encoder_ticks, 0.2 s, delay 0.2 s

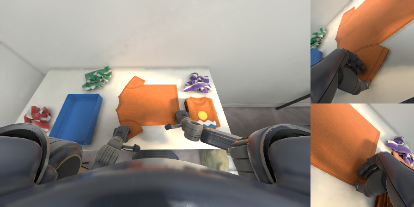R joints 83 47 -146 123 -12 -70 78, 312 -144 15, 1 0 -100, 100 1 1, 19, tips 15 30 124, 21 64 125, 4 63 125, -12 63 122, -28 65 110. L joints -11 -57 -7 129 -23 -38 27, 219 165 16, 1 0 -100, -100 -1 -1, 24, tips 15 -26 125, 21 -66 125, 4 -65 125, -12 -65 122, -28 -68 110. Torso joints 618. Base. Head 0 62. Camera 93 -1 661, 47 0 -88, 0 -100 0
2994,2587,385,3445,1910,1253,2931,19,15,30,124,21,64,125,4,63,125,-12,63,122,-28,65,110,1926,1402,1964,3520,1783,1614,2359,24,15,-26,125,21,-66,125,4,-65,125,-12,-65,122,-28,-68,110,618,0,0,2048,2047,2753

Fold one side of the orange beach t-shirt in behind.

2991,2586,394,3436,1919,1258,2925,5,14,38,125,21,56,125,4,57,125,-12,53,122,-28,55,110,1924,1417,1966,3513,1789,1604,2355,6,15,-37,125,21,-56,126,4,-57,125,-12,-57,122,-28,-58,110,618,0,0,2048,2047,2752
